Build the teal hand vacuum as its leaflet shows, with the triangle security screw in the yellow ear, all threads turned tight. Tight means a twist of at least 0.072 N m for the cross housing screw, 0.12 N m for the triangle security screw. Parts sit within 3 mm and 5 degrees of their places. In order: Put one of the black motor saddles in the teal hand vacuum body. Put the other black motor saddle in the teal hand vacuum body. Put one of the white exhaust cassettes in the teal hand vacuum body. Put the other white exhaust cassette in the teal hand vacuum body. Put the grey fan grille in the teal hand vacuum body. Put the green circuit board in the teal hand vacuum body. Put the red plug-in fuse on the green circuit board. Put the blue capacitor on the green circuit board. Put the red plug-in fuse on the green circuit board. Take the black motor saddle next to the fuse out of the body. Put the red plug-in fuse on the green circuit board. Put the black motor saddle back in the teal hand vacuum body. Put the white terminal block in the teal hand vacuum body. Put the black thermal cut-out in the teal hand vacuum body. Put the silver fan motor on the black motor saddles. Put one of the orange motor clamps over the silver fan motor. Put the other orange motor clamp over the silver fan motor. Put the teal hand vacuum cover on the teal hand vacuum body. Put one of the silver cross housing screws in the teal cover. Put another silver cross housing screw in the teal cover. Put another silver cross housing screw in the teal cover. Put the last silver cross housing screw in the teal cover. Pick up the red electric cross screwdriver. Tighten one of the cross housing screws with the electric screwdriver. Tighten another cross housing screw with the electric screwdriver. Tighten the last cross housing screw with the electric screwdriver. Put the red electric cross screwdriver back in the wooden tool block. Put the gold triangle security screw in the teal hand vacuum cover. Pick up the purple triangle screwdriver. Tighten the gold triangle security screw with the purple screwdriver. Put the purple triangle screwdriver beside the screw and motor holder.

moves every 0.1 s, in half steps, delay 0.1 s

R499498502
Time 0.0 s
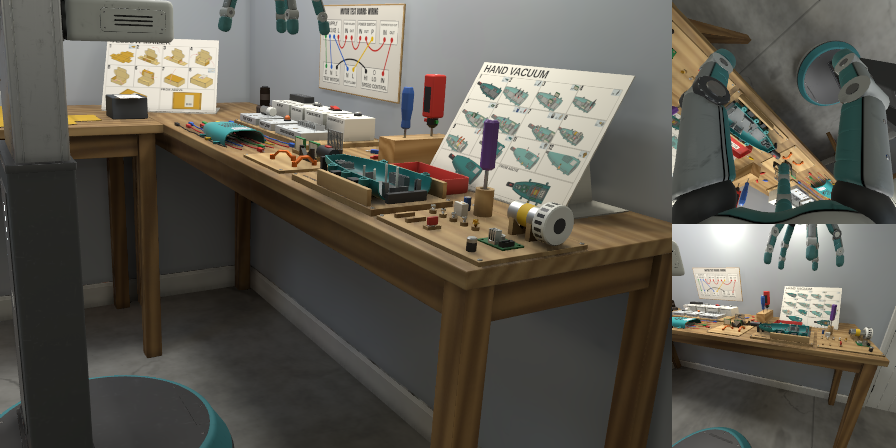C516 R472503549500600500453500588158t500410647i585472647m553573647r447573647l415472647e406383601

Ri502499499l498499499
Ri510497495l490497495
Ri519494489l481494489
Ri519494489l481494489
Ri516495489l484495489
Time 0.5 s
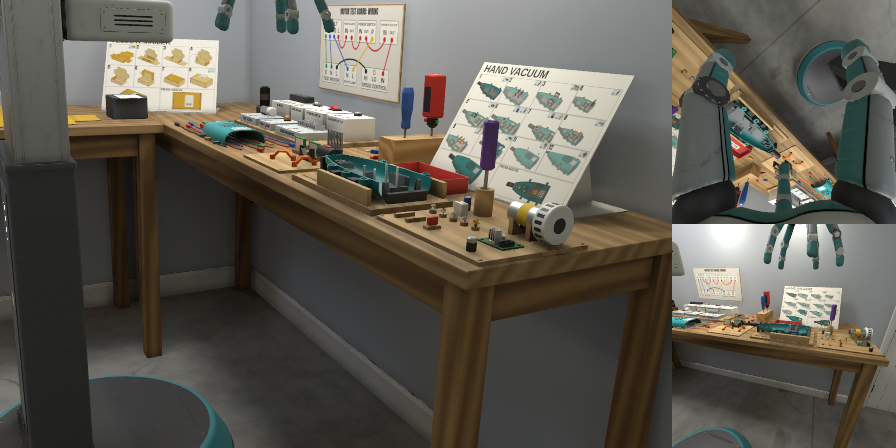C516 R472503549500600500453500588158t500410647i601467639m553573647r447573647l399467639e406383601

Ri512496490l488496490
hold
hold
R500496500
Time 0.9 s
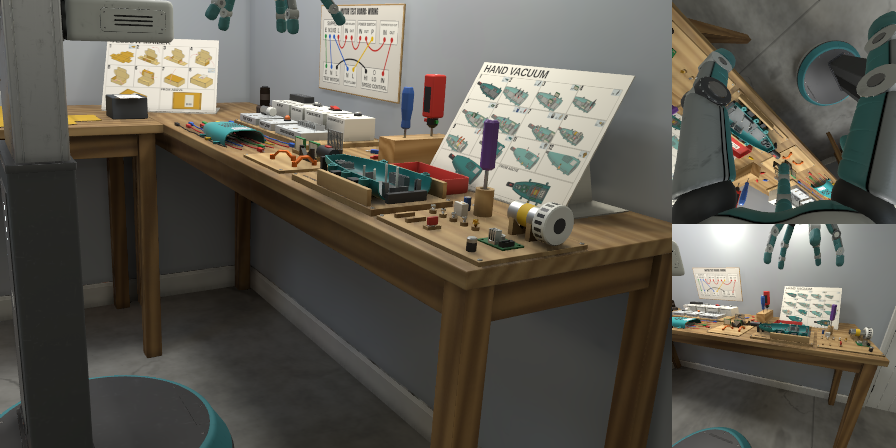C516 R472503549500600500453500588158t500410647i612464629m553573647r447573647l388464629e406383601

R500482504500502500500t500504500m498497500r502497500
R502468513500506500500t500507500m496494500r504494500
R507480537500516500500t500510500m494492500r506492500
R515502563500526500500t500511500m494491500r506491500
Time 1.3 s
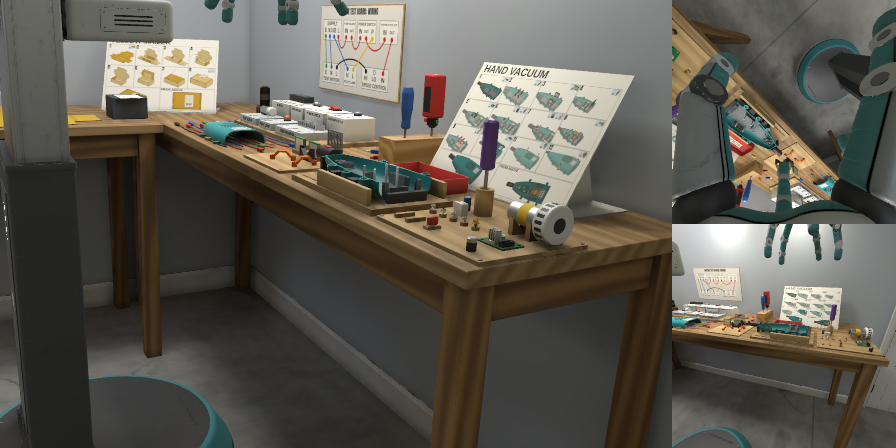C516 R473499552500600500458500591150t500417647i613463629m549567647r451567647l387463629e404382604

R520522585500538500500t500509500m494491500r506491500
R523532596500550500500t500507500m494491500r506491500
R524538602500558500500t500505500m493491500r507491500
R525542605501564498500t500505500m493491500r507491500
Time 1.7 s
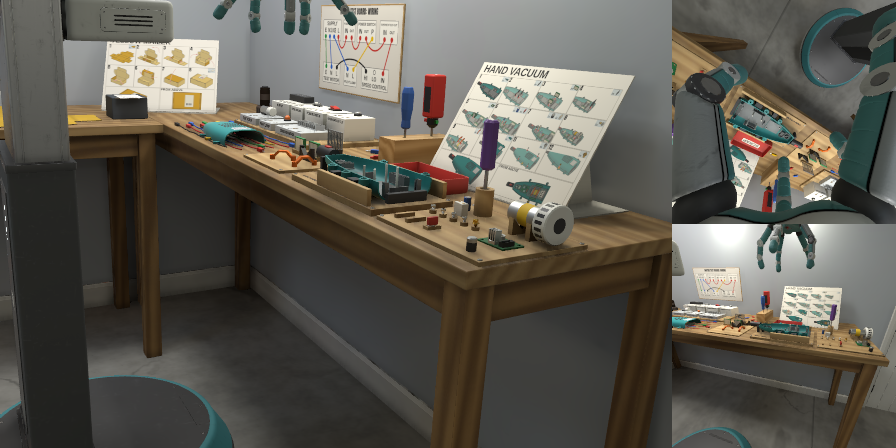C516 R478505572499600499492501600126t500427647i613463629m541556647r459556647l387463629e405381608

R525544605501568498500t500506500m493491500r507491500
R525546605501572498500t500507500m493491500r507491500
R524546602503574499500t500508500m493491500r507491500
R524546599503574499500t500508500m493491500r507491500
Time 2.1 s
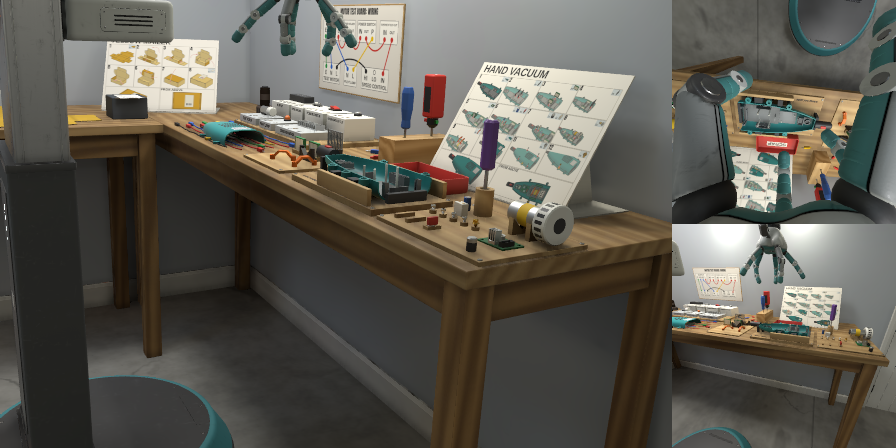C516 R484515595500600499544501590103t500435647i613463629m533546647r467546647l387463629e412383612

R523546596501576498500t500509500m493490500r507490500
R523546596501576498500t500509500m493490500r507490500
R522546594503576499500t500509500m493490500r507490500
R523546592503574499500t500509500m493490500r507490500
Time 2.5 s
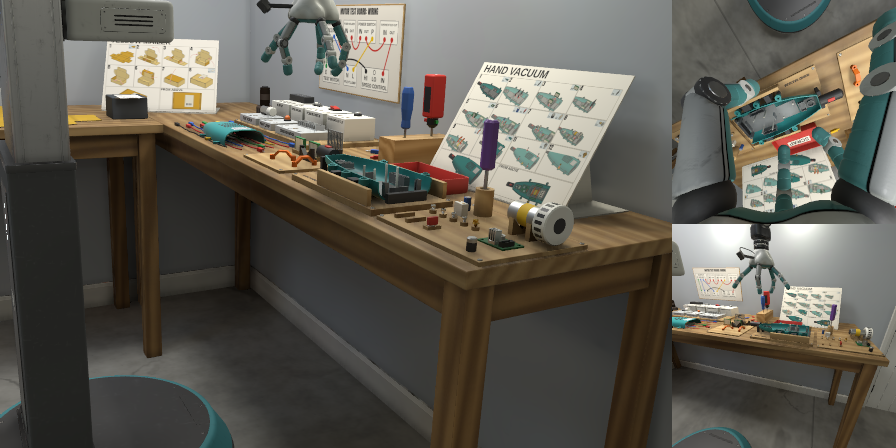C516 R489526617500600499586501552078t500446647i613463629m525535647r475535647l387463629e422386618

R523546592501574498500t500510500m493490500r507490500
R522548594501576498500t500511500m493490500r507490500
R524550595503576499500t500511499m493490499r507490499
R524552595503574499500t500511499m493490499r507490499
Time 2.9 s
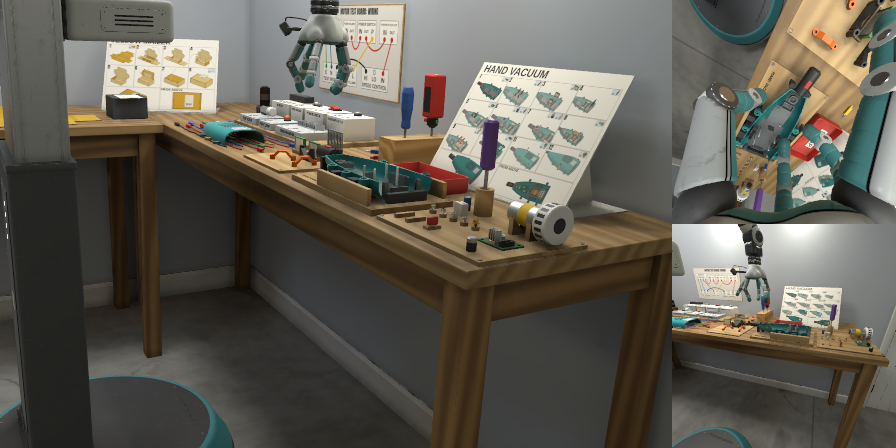C516 R494537637500600499600500498052t500458647i613463629m518524647r482524647l387463629e433393627

R523554596503574499500t500511500m496495500r504495500
R523554596501572498500t500512500m497496500r503496500
R522554594501566498500t500511500m498497500r502497500
R522552586503558499500t500511500
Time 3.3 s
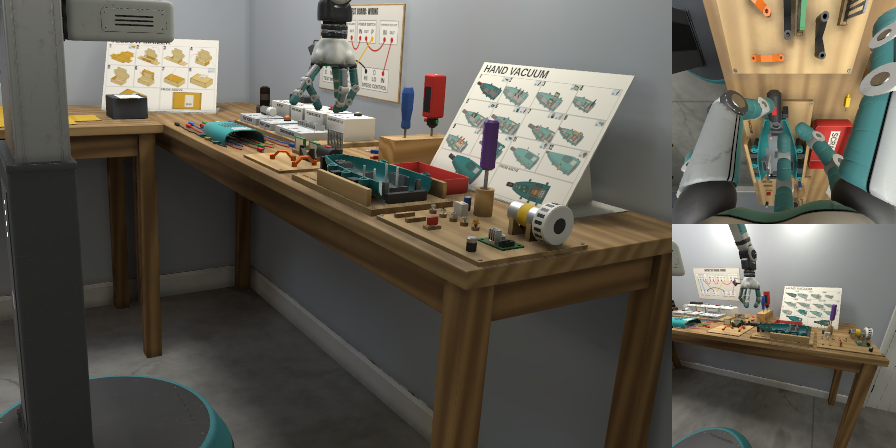C516 R499549659500600499585500447033t500472647i613463629m513518647r487518647l387463629e443403639

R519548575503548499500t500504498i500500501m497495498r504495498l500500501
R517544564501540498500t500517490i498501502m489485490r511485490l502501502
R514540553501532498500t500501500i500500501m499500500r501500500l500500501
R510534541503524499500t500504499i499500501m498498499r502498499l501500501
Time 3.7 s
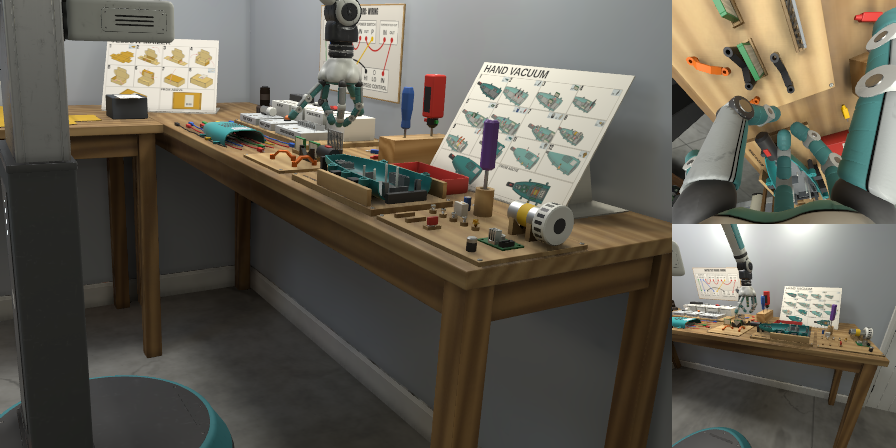C516 R503559674500600499564500424009t500485641i612464630m507509642r493508642l388464630e449414648

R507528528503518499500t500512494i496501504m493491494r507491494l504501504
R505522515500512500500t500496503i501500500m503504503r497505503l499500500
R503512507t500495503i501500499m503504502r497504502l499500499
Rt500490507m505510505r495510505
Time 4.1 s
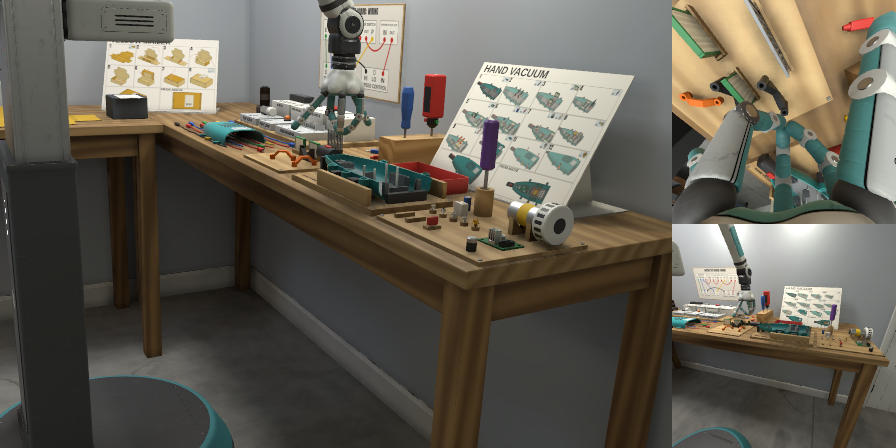C516 R505564679499600499557500418014t500483644i611464631m509511644r492511644l389464631e451419652

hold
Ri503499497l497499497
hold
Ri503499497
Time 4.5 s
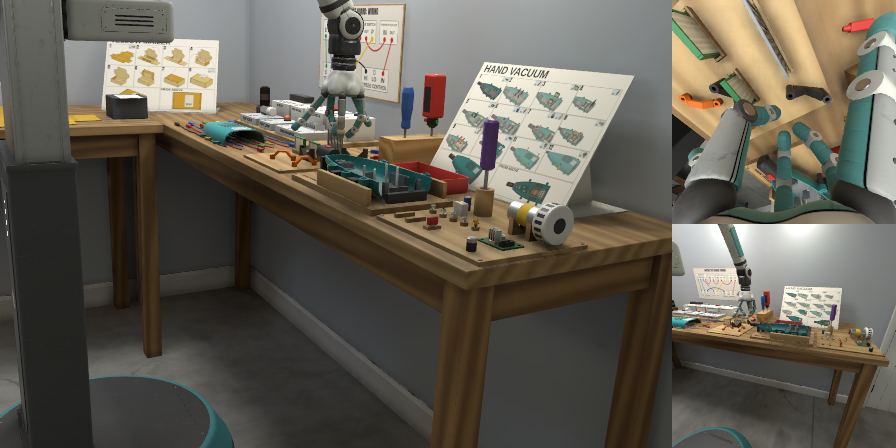C516 R505564679500600500557500418024t500480647i612464630m511516647r489516647l388464630e451419652

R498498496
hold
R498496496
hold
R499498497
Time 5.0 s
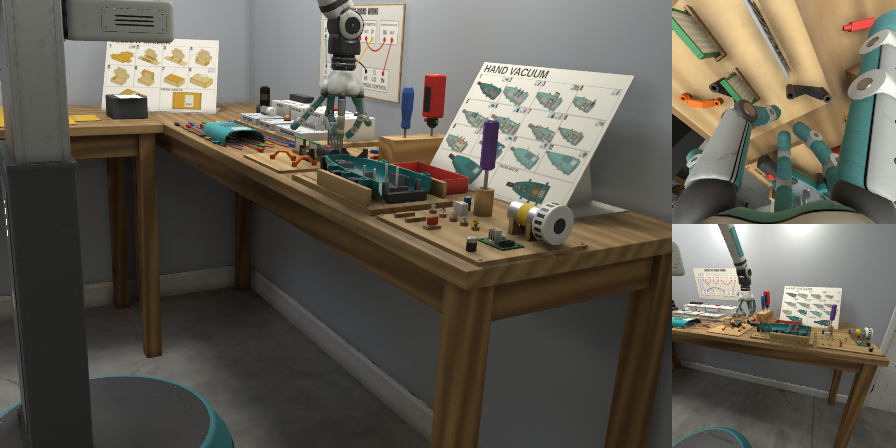C516 R504564678500600500557500418024t500480647i612464630m512516647r489516647l388464630e451418651

hold
R499490497
R499476497501496498500
R498472499501482498500
R500482500500466500500
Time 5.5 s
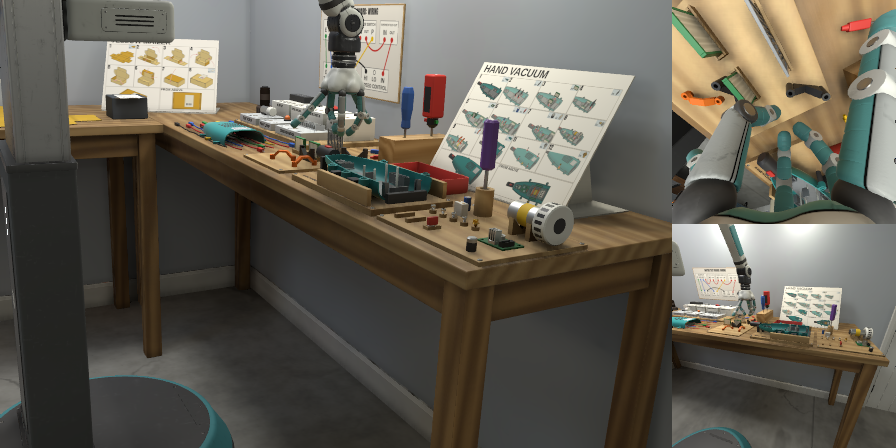C516 R505561678500600500559500420024t500480647i612464630m512516647r489516647l388464630e449416651

R501492503500450500500
R502496504500438500500
R502498504500432500500
R501498506500428500500
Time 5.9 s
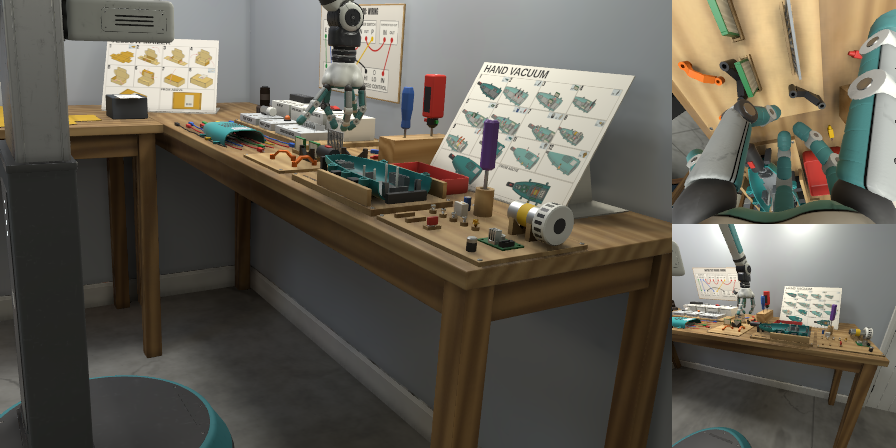C516 R505559679500600500586500449024t500480647i612464630m512516647r489516647l388464630e449416651

R500500504500426500500
R501500503500424500500
R501500503501424503500
R501500503499426502500
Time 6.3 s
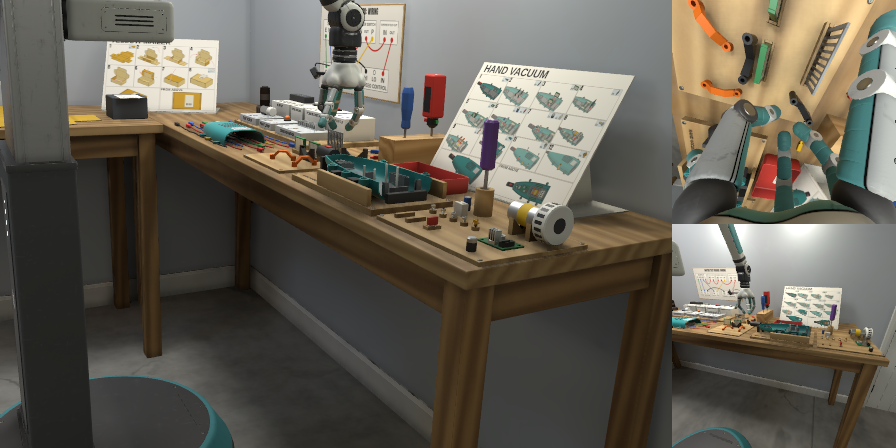C516 R505560681500600500600500504024t500480647i612464630m512516647r489516647l388464630e449417652

R501500503500426500500
R501500503501426498500
R501500503500426500500
R501502503500424500500
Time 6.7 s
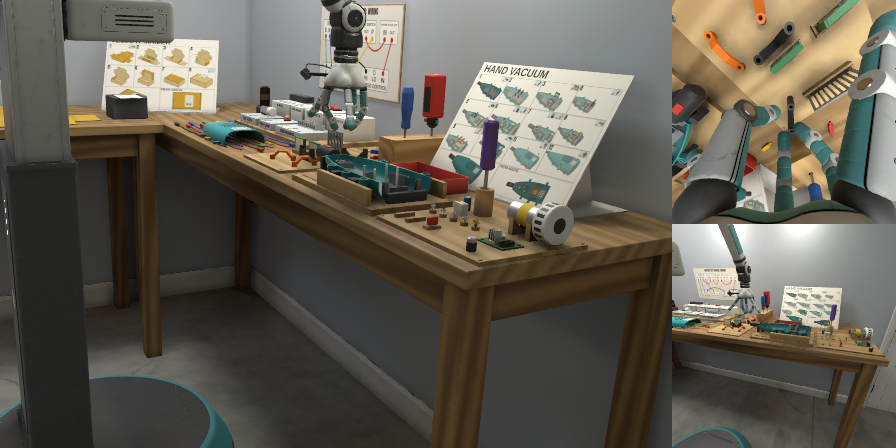C516 R506560682500600500583500556024t500480647i612464630m512516647r489516647l388464630e450417652

R501502503502424501500
R501500503500426500500
R501500503500426500500
R501500503500424500500
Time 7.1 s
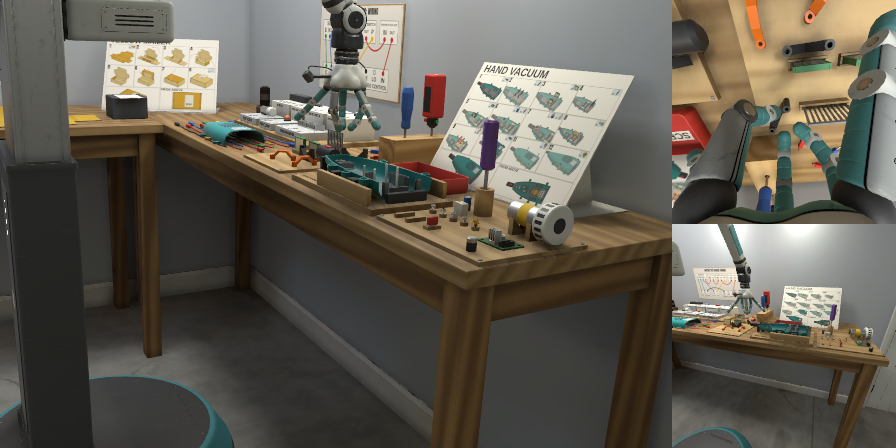C516 R506561683499600499539501592024t500480647i612464630m512516647r489516647l388464630e450418653

R501500503500424500500
R501502503500426500500
R499502502500426500500
R499502502500426500500
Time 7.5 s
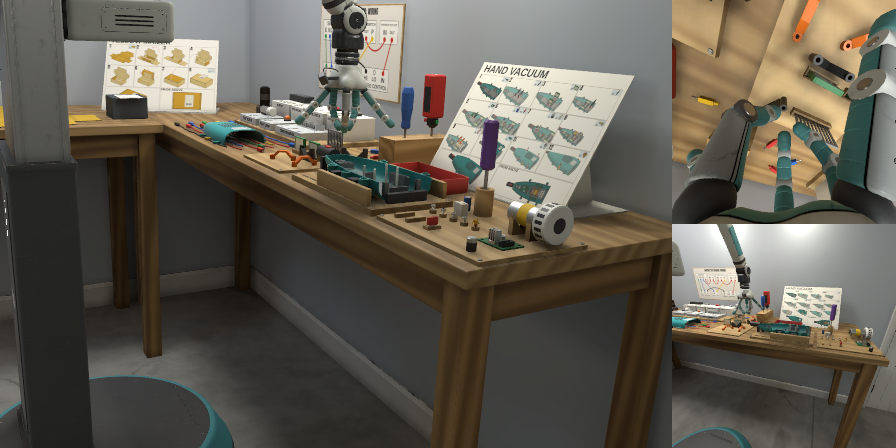C516 R506562684499600499483501599024t500480647i612464630m512516647r489516647l388464630e450419654

R501502503500426500500
R502502501502424501500
R502502501502426501500
R502502501501430498500
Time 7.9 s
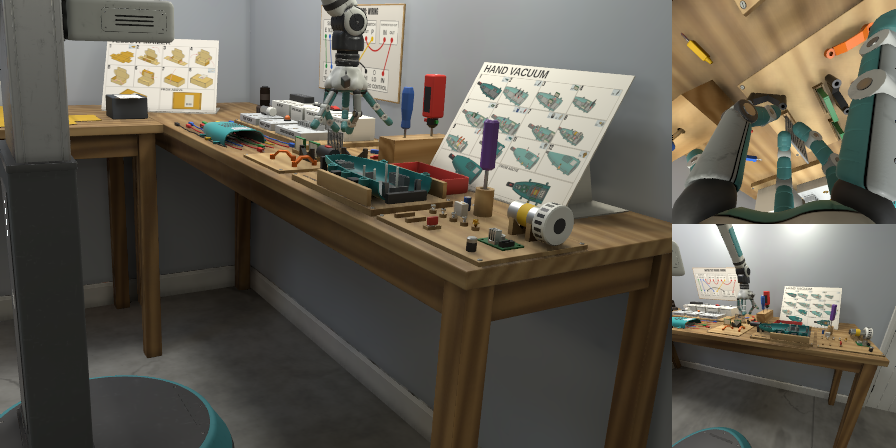C516 R507562685499600499433500574024t500480647i612464630m512516647r489516647l388464630e451420654

R499502502501436498500
R499502502500444500500
R500502500500452500500
R500502500500460500500
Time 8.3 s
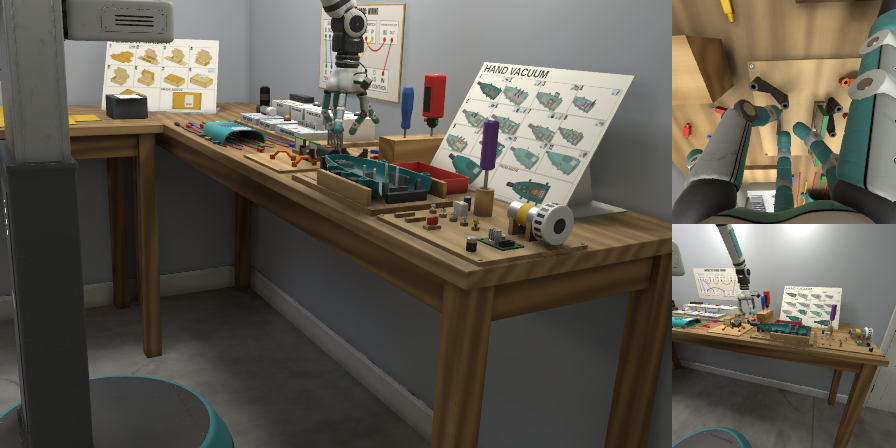C516 R507563686500600499407500536024t500480647i612464630m512516647r489516647l388464630e451421655

R498502499500468500500
R499502497500476500500
R499502497500484500500
hold
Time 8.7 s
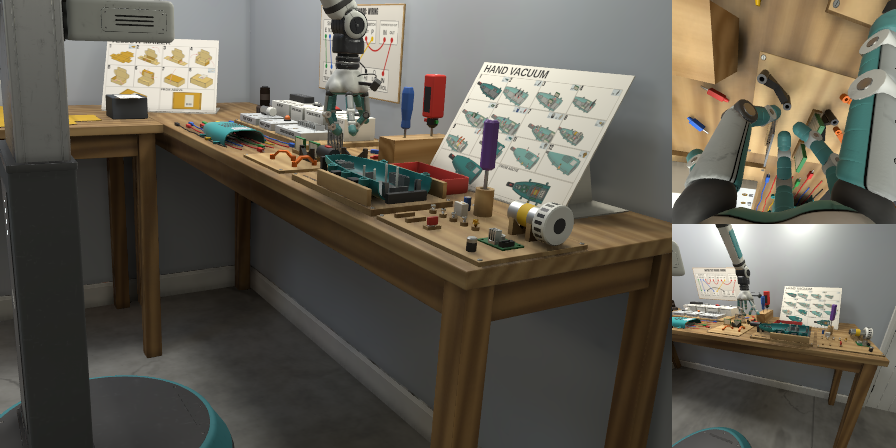C516 R507564686500600499401500514024t500480647i612464630m512516647r489516647l388464630e451422655

hold
hold
R497514493503498499500
R497530489
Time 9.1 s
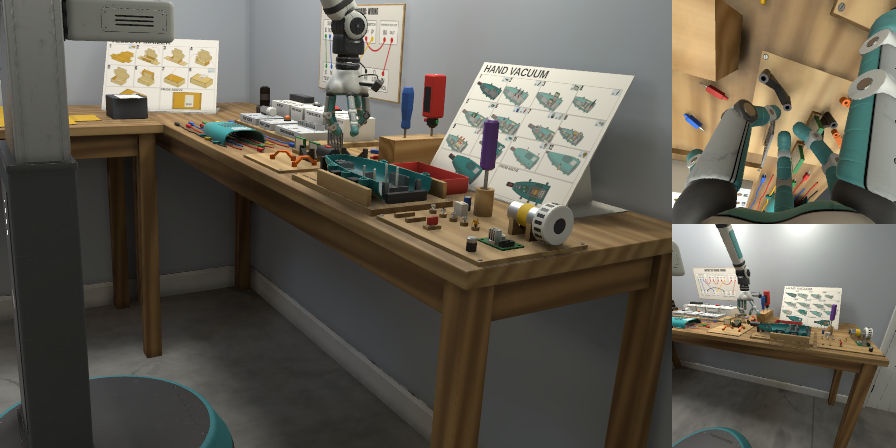C516 R507564686500600499401500513024t500480647i612464630m512516647r489516647l388464630e452422655

R499538490500498500500
R500536493500498500500
R499532494
R499524497
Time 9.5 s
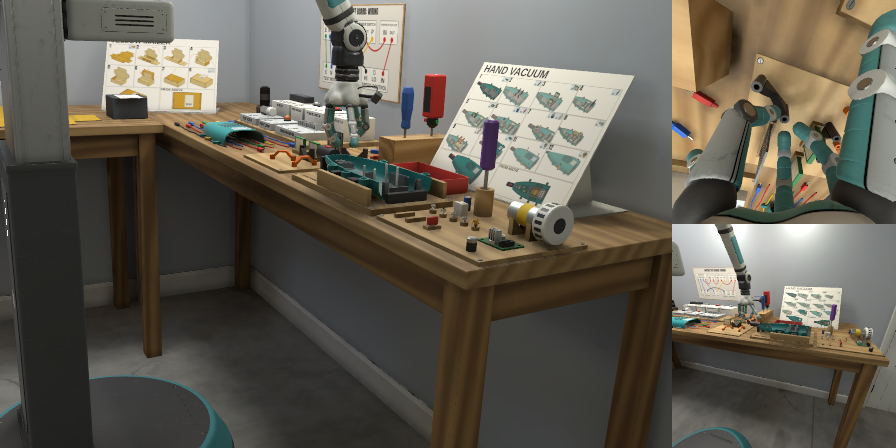C516 R507573684500600500401500511024t500480647i612464630m512516647r489516647l388464630e455428656

R498512499
hold
hold
Rt500503500i501500499m499499500r501498500l499500499
Rt500506500m497496500r503496500
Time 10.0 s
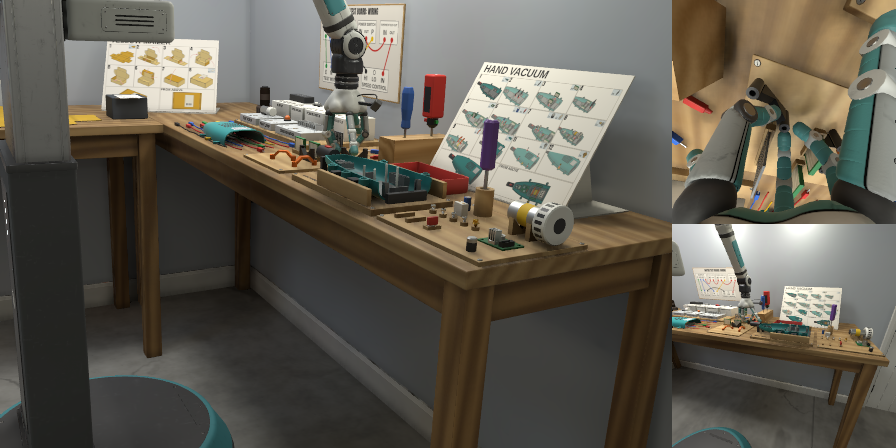C516 R507575684500600500401500511024t500480647i612464630m512516647r489516647l388464630e455429656

R499498497
Rt500506500m497496500r503496500
Rm497495500r503495500
Rt500503499m499498499r501498499
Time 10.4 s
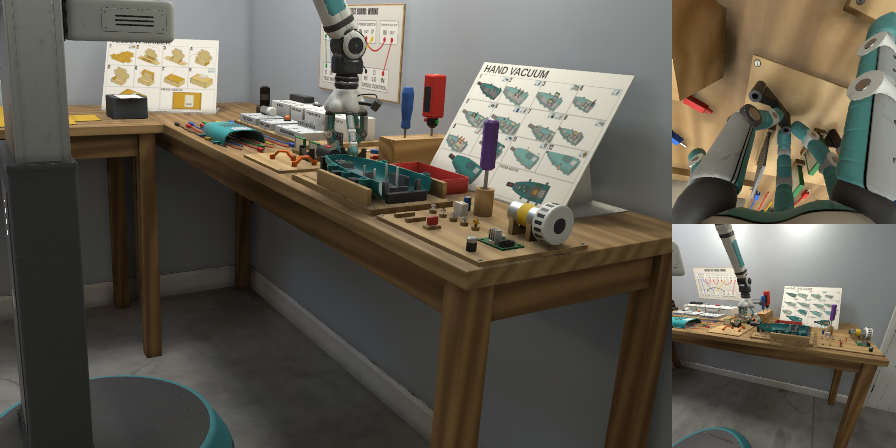C516 R507575684500600500401500511015t500485648i611464631m509513647r491513647l389464631e455429656

Rt500507495i501500499m496495496r503495496l500500499
Rt500511493i497501502m494492494r505493494l503501503
R499496497t500511493i494502505m493491494r506492494l506502505
R499478497500504500500t500509495i494502505l506502505
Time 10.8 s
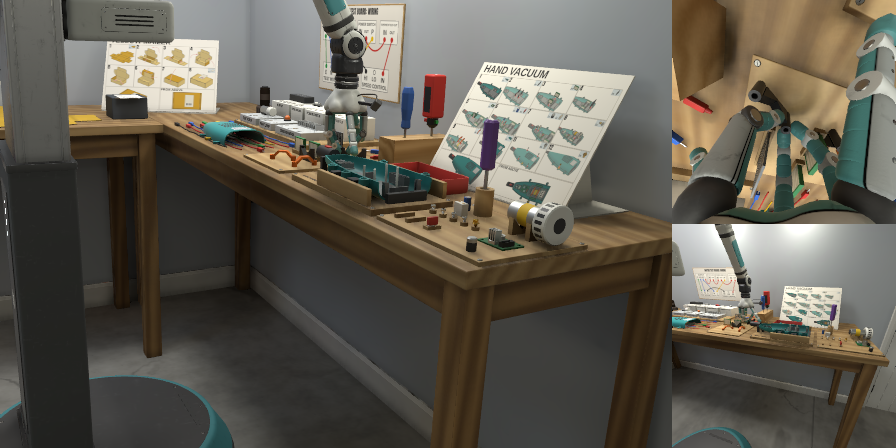C516 R507575684500600500401500511012t500488646i608465634m509512647r491511646l392465634e455429656

R500460493500510500500i496501503r507493495l506502505
R504448474500524500500t500507496i497500502l506502504
R511444455500540500500t500504498i498500501m495495496r505497497l504501503
R515448437502556501500t500505497
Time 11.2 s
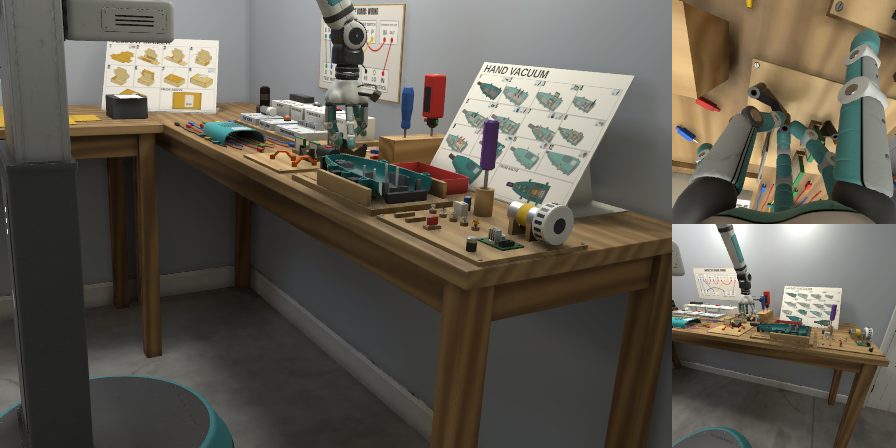C516 R508567681500600500403500524010t500489645i600467640m509511646r492510646l399468640e453421652

R519456423502566501500t500506497m494494496r505496497
R521466417500570500500t500508496m494494495r506495496
R521474417498572499500t500508495i503499498m493494495
R520480421500574500500
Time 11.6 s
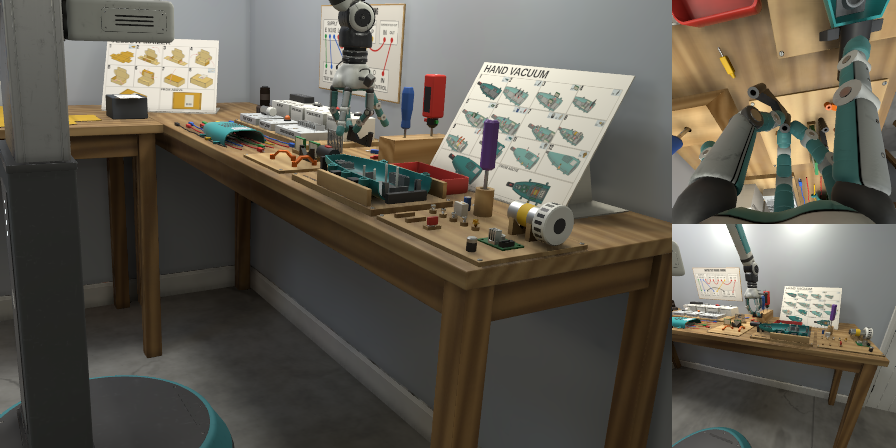C516 R512558665500600501426500568010t500489646i596469642m509511646r492511646l400468640e452415641

R519484423499574502500
R518486422499574502500t500507496
R519488423500574500500
R518490424498574499500
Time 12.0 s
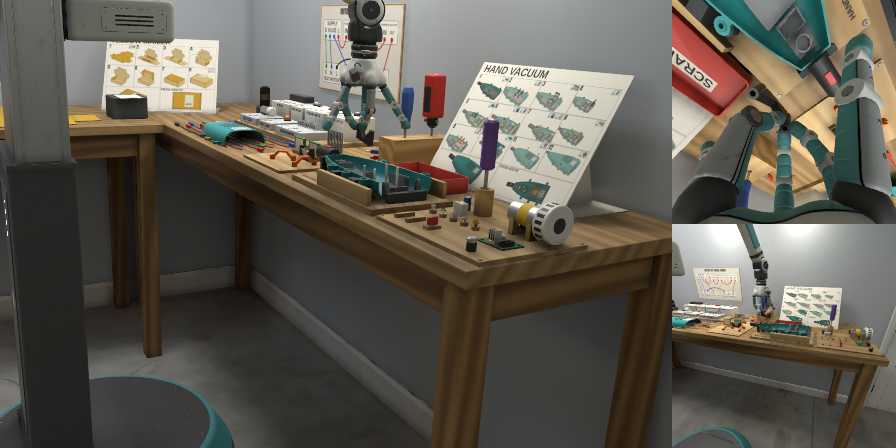C516 R516555648500600500474499597010t500489645i598468641m508511646r493511646l400468640e454413632

R519492423498574499500
R519494423500574500500
R519496420500574500500
R519498420500572500500
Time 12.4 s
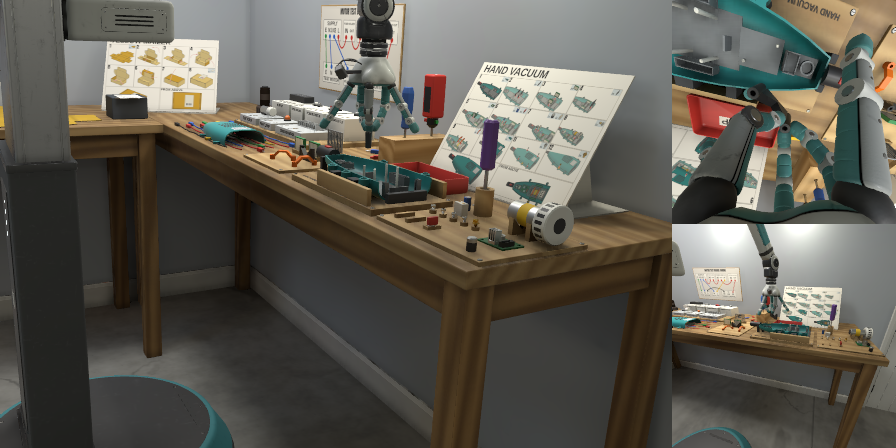C516 R521554631500600500530500595010t500489645i598468641m508511646r493511646l400468640e455414623

R519500423500568500500
R517504426498560499500
R517506431498552499500
R513510440500542500500m492494494
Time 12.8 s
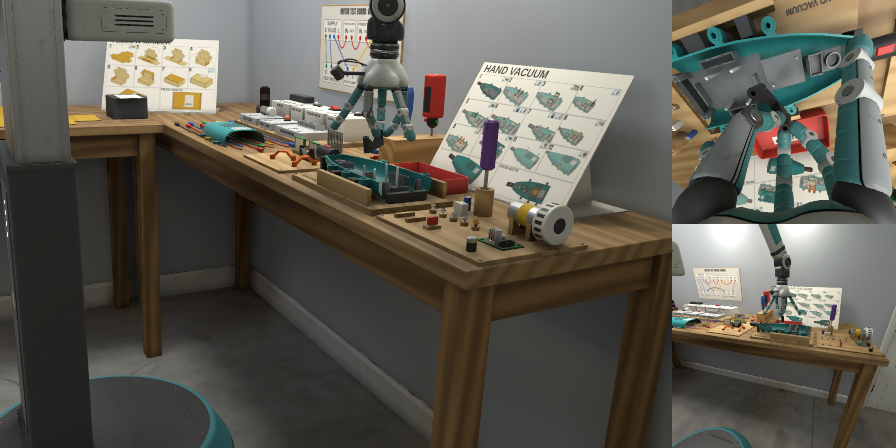C516 R525555614500600500572500570010t500489645i598468641m508511646r493511646l400468640e457416615

R513514449500534500500
R508518465500526500500t500505497m493495495r506496496
R504516479498516499500t500504498m495496497r505497497
R500510488498508499500
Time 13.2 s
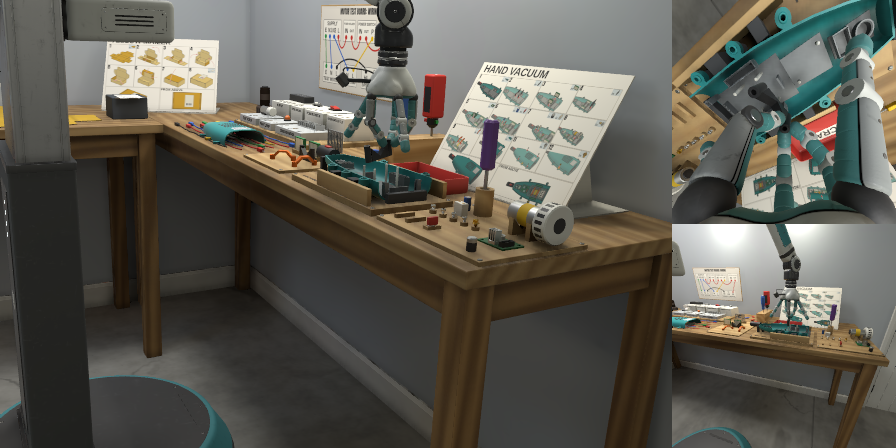C516 R528558605500600500586500551010t500488646i598468641m507511645r493511645l400468640e460421611

hold
R497498501
hold
hold
